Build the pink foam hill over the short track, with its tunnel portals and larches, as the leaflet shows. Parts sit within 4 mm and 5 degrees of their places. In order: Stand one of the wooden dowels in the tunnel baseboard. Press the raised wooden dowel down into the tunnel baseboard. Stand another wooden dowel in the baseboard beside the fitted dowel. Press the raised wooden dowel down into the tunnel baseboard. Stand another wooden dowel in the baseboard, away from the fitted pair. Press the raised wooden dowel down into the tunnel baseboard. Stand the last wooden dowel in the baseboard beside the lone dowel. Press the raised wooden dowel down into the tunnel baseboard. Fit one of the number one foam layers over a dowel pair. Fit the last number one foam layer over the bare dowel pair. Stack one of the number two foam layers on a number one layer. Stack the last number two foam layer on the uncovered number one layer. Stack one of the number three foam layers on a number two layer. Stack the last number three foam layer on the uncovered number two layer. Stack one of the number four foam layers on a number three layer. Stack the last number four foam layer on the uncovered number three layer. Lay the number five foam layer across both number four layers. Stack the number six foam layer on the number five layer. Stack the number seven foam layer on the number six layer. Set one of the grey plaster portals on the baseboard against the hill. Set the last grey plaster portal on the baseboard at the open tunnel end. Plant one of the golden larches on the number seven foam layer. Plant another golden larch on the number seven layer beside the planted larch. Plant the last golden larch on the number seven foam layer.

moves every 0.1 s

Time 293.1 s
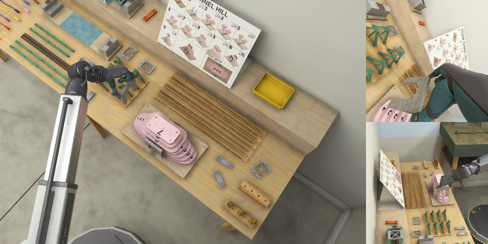C569 R439793401541586471556501583058t515494622i516600620m507533570r492529564l483531556e405748365

R501500499
hold
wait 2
Rt501516501 B501502500
B503510500
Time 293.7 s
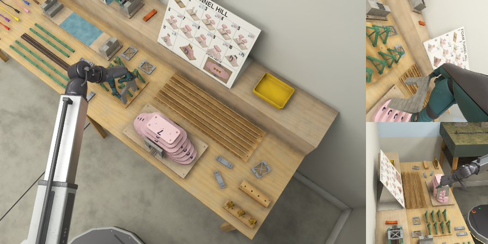C569 R439793401541586471556501583058t515494622i516600620m507533570r492529564l483531556e404748365

B505521500
B508532500
B511541500
B514550500
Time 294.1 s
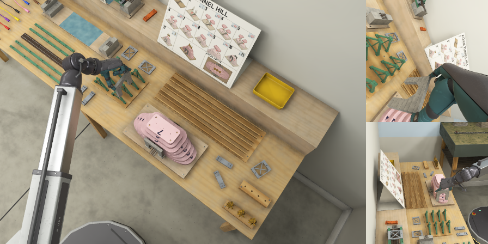C569 R431793411541586471556501583058t516494622i516600620m507533570r492529564l483531556e397749376

B516556500
B517561500
B517564500
B517565500
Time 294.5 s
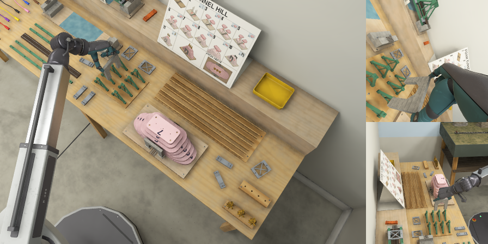C569 R419793431541586471556501583058t516494622i516600620m507533570r492529564l483531556e382749398

B517564500
B517561500
B516556500
B513549500
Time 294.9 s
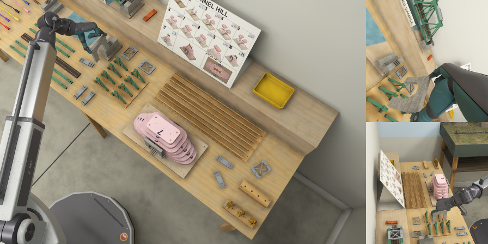C569 R401793456541586471556501583058t516494622i516600620m507533570r492529564l483531556e367748421

B511541500
B508532500
B506521500
B503510500
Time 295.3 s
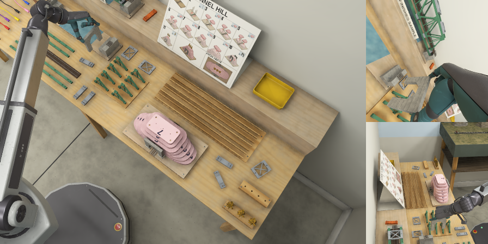C569 R393793468541586471556501583058t516494622i516600620m507533570r492529564l483531556e359748433

hold
Rt499516501i500484503
hold
hold
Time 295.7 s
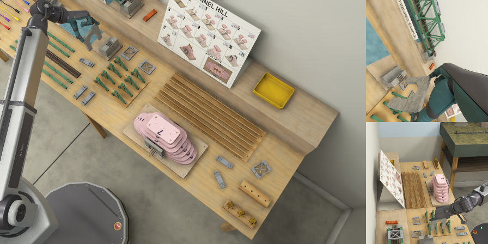C569 R393793468541586471556501583058t515494622i516601620m507533570r492529564l483531556e359748433

hold
hold
hold
R511499491500505500500
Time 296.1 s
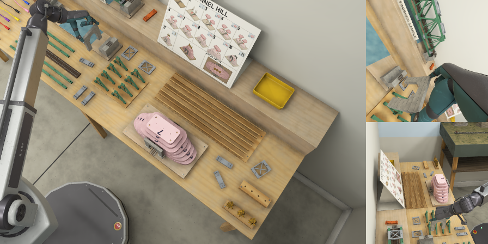C569 R393793468541586471557501582058t515494622i516601620m507533570r492529564l483531556e359748433

R523500481500510500500
R536502469500516500500
R545503460500521500500
R551504455500524500500
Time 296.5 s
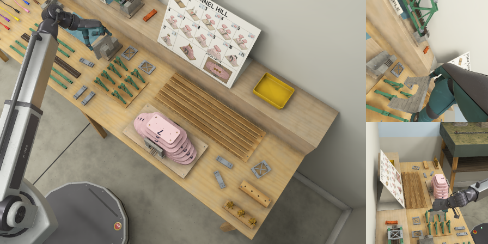C569 R406794457534587463573500568058t515494622i516601620m507533570r492529564l483531556e369749429

R553504454499524500500
R553504455499524500500
R554504454499525500500
R554504453500525500500
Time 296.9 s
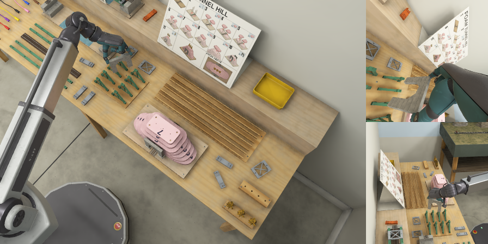C569 R431796434516587453594501534058t515494622i516601620m507533570r492529564l483531556e389751422

R553504453500524500500
R553504454499524500500
R554504453499525500500
R554504453499525500500
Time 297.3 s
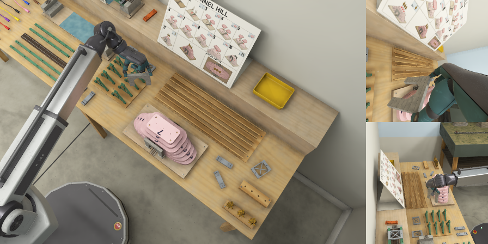C569 R452798414498587450600501498058t515494622i516601620m507533570r492529564l483531556e412753415

R554505453499524500500
R554505453499524500500
R554504452499524500500
R554504452500524499500
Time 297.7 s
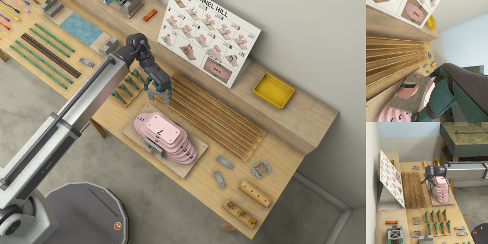C569 R474800394480586454593501463058t515494622i516601620m507533570r492529564l483531556e440754406

R552506453500524499500
R544513457499521500500
R533521463499516500500
R517528474499509500500
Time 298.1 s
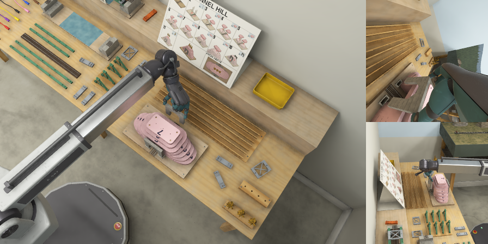C569 R490807378468586461579501439058t515494622i516601620m507533570r492529564l483531556e464759394

R503531485500504500500t501515501
R496529493
R496525495
R498515497
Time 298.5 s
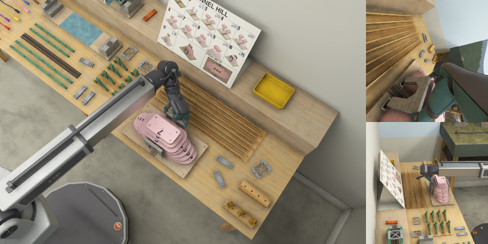C569 R489819374468586461578501438058t516494622i516600620m507533570r492529564l483531556e465770390

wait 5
Rt499515501i500483503
hold
hold
hold
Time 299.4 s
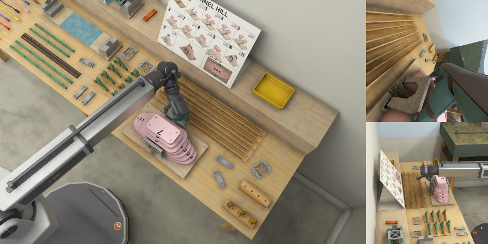C569 R489819374468586461578501438058t515494622i516600620m507533570r492529564l483531556e465771390

R500500500
R499500501
hold
hold
hold
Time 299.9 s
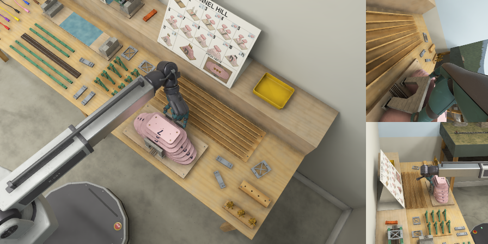C569 R489819374468586461578501438058t515494622i516600620m507533570r492529564l483531556e464771390

R498501501499500499500
R495502502499501499500
R496502502
R499503501
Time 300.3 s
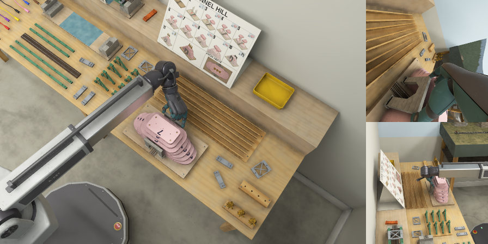C569 R487820375468586461578500437058t515494622i516600620m507533570r492529564l483531556e463772391

R501503500
R501502500
R500501500
R499502500
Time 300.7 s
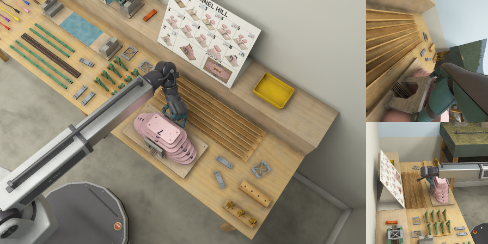C569 R487821375468586461578500437058t515494622i516600619m507533570r492529564l483531556e463773391

R500502500
R501503500
R501504500
R500505500
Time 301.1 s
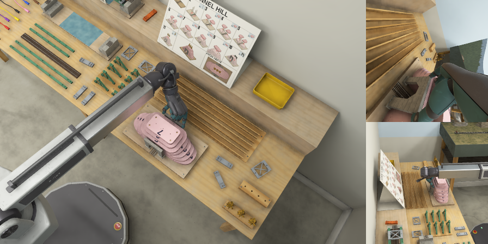C569 R487822375468586461578500437058t515494622i515601619m507533570r492529564l483531556e463774391

hold
hold
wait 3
Rt499493499i499500500r500500499l502500500
Rt499495499i499500500r500500499
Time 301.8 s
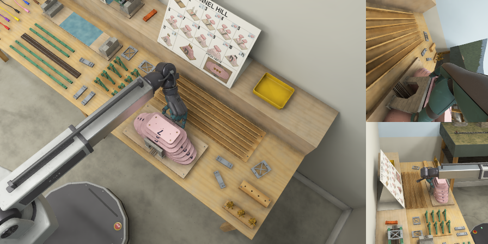C569 R487823375469586461578500437059t515493622i515601619m507533570r492529564l483531556e463775391

Rt500496499i500499500r499500500
Rt500497498i501499500r499500500
Rt500496498r499500500
Rt499495498r500500499
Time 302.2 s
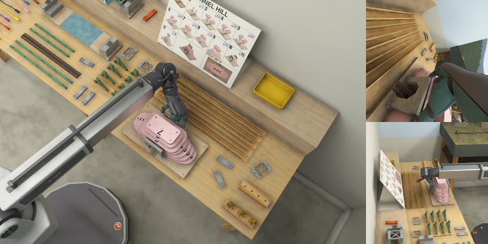C569 R487823375468586461578500437066t514486620i515601619m507533570r492528565l484532555e463775391

Rt499494498
hold
Rr500500499
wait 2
R503500498
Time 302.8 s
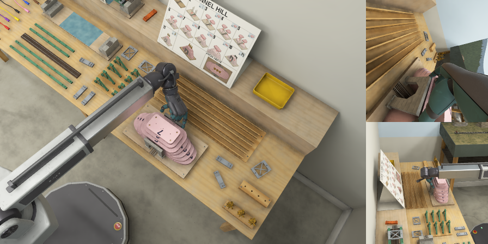C569 R487823375468586461578500437071t514481618i516601619m507533570r492528565l484531555e463775391

R504499497
R503494498
R502487499
R501483499
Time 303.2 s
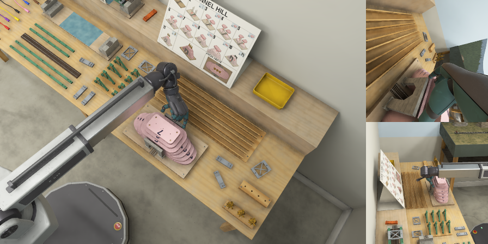C569 R488820374468586461578500437071t514481618i516601619m507533570r492528565l484531555e464772391

R500483499
R500489500
R501496500
hold
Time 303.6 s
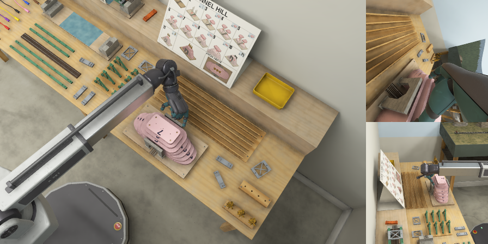C569 R488815374468586461578500437071t514481618i516601619m507533570r492528565l484531555e464768391

hold
R500500500
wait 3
R501492500
R501483500
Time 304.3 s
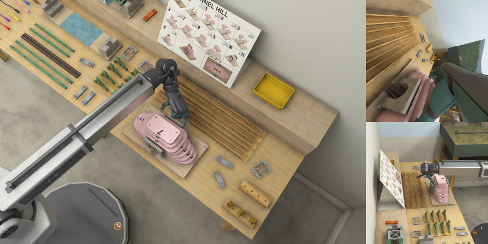C569 R488813374468586461578500437071t514481618i516601619m507533570r492528565l484531555e464767391

R500474500
R500470499
R500474499
R501481500
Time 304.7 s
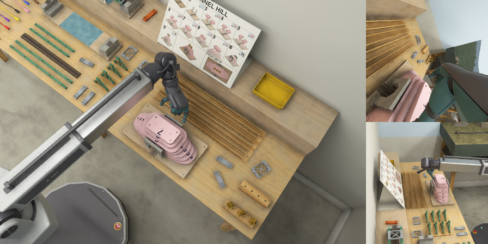C569 R488802374468587461578500437071t514481618i516601619m507533570r492528565l484531555e464757390

R501490500
hold
hold
hold
B499498500
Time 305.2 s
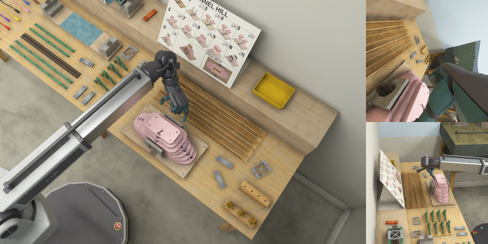C569 R488800374468586461578500437071t514481618i516601619m507533570r492528565l484531555e464755390

B498492500
B496482500
B493472500
R502500498 B490464500
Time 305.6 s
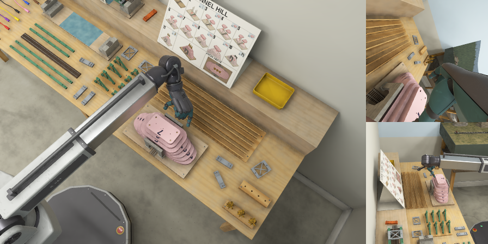C569 R494800367468586461578500437071t514481618i516601619m507533570r492528565l484531555e468755384

B489457500
B487450499
B486445499
B485442500
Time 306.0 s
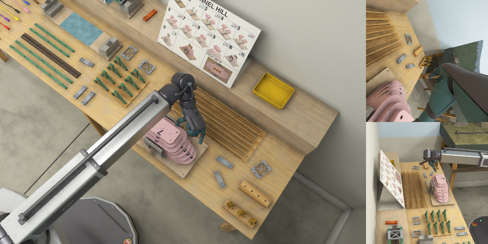C569 R507800348468586461578500437071t514481618i516601619m507533570r492528565l484531555e481755367

B485440500
B485440500
B485441500
B485444500
